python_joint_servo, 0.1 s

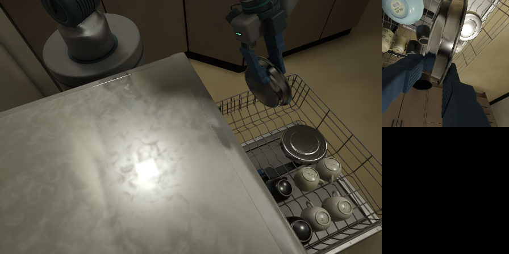R joints -39 20 102 -3 33 30, 518 382 716, 34 24 -91, -22 96 17, 32. Torso joints 18. Camera 857 65 1142, -54 16 -83, 38 92 -7
arm.servo_j([-0.674, 0.346, 1.784, -0.047, 0.580, 0.521])
arm.gripper.move(0.032)
torso.move(0.018)

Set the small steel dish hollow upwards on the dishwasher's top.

arm.servo_j([-0.556, 0.261, 1.853, 0.264, 0.533, 0.250])
arm.gripper.move(0.000)
